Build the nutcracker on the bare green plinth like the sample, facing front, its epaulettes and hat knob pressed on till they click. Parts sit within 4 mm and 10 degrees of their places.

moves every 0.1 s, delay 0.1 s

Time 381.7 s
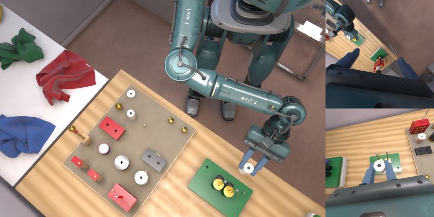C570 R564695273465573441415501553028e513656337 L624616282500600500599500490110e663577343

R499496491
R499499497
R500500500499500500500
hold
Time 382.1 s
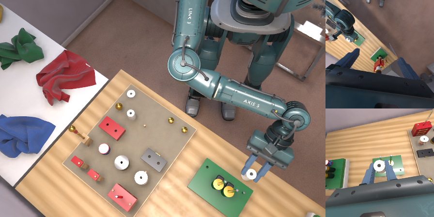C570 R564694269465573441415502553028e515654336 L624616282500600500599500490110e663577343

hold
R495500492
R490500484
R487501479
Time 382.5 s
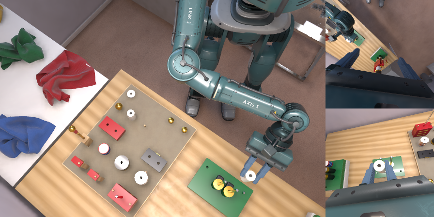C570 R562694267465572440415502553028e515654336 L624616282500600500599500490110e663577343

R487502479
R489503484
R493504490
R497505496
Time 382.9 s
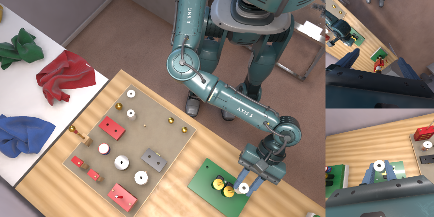C570 R557695259465572441415502553028e515653336 L624616282500600500599500490110e663577343

R500506499
R501506500
R500505500
R500504501
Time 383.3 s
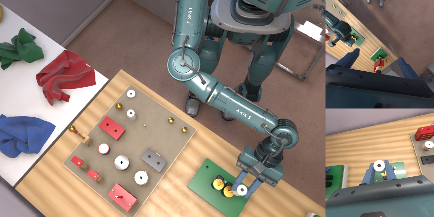C570 R557697259465572440415502553028e515653336 L624616282500600500599500490110e663577343

hold
hold
hold
R500511500
R500523500
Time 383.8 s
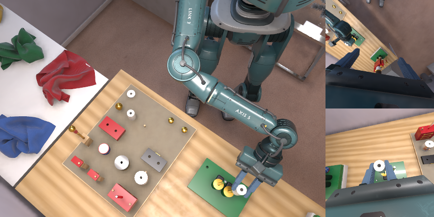C570 R557698259465572440415502553028e515654336 L624616282500600500599500490110e663577343

R500534500
R500539500
R501540500
R501536500
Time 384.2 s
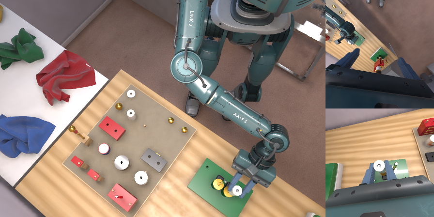C570 R557711259465572441415502553028e518660338 L624616282500600500599500490110e663577343

R500526501
R500517501
R500509500
R500503500501500500510
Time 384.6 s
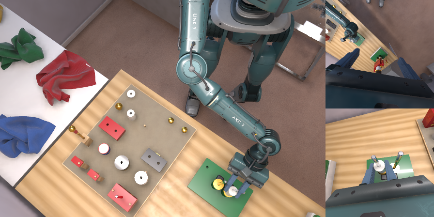C570 R557723259465572441415502553028e521665340 L624616282500600500599500490110e663577343

R500501500501500500507
hold
hold
hold
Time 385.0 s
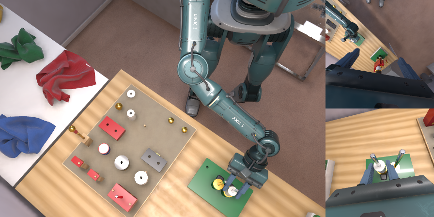C570 R557724259465573441415502553035e522665340 L624616282500600500599500490110e663577343

hold
R504492507
R507485513
R507482517
R502485519500499500500
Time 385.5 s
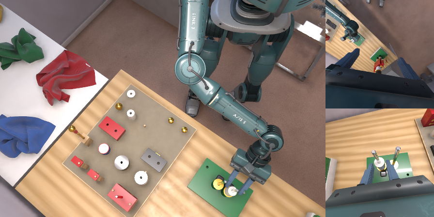C570 R559720263465573441415502553035e520664340 L624616282500600500599500490110e663577343

R493491524500498500500
R483497529500498500503e466500507
R472502534500497500500
R465505536500496500507
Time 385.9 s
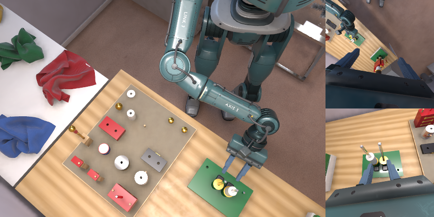C570 R555717274467572439414502550038e509664342 L624616282500600500599500490110e663577343

R460508536500495501500
R458509535501494500500
R457508534501494500500
R458507534500494500500
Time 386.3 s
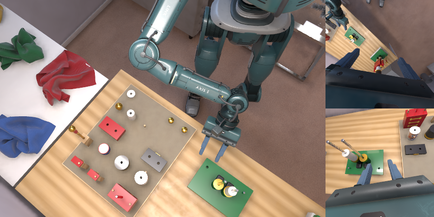C570 R538719289472572437410502543045e488664352 L624616282500600500599500490110e663577343

R458507533500494500500
R457507532500494500500
R456506531500494500500
R456504531500494500500
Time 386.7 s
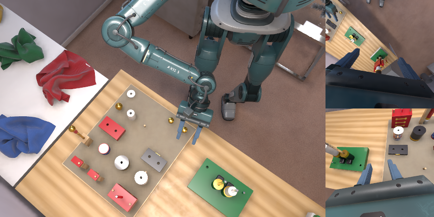C570 R519722303478572434406503534045e468660368 L624616282500600500599500490110e663577343

R456504531500493500500
R455503530500493501500
R455503530500494500500
R455503529500495500500
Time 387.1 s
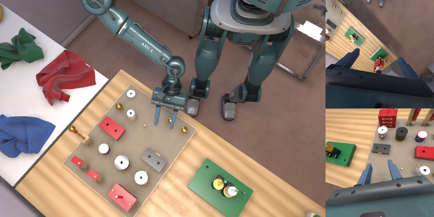C570 R500723316484571432403502525045e455650389 L624616282500600500599500490110e663577343

R454503529500495500500
R454504528500495500500
R458507525500496500500
R464509519
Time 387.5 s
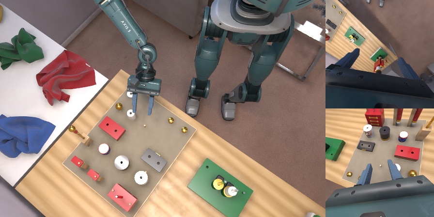C570 R480725329489571430402502517045e450637409 L624616282500600500599500490110e663577343

R476512511500499500500
R487513504501499500500
R495508500
R499503499500500500500
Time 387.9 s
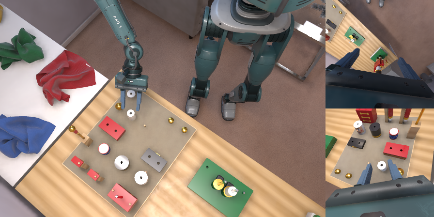C570 R471730333491571431401502515045e450633413 L624616282500600500599500490110e663577343

hold
R500500500
R499501499
R499507495
R499513491
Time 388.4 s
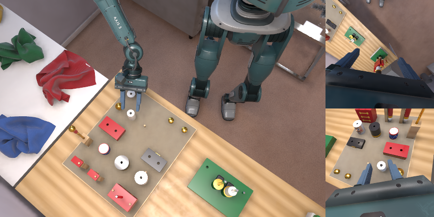C570 R471730332491571430401502515045e450634413 L624616282500600500599500490110e663577343

R500517493
R499517497
R499513499
R500509500
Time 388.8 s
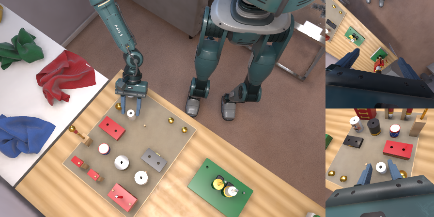C570 R471737330491571430401502516045e450639408 L624616282500600500599500490110e663577343

R500505500
hold
hold
R501500500500500500473
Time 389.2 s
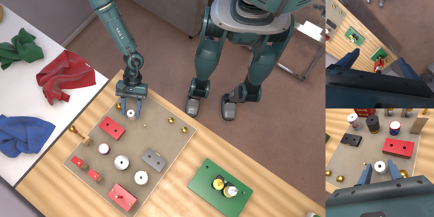C570 R470740330491571430401502516045e450640407 L624616282500600500599500490110e663577343

hold
R500500500
hold
hold
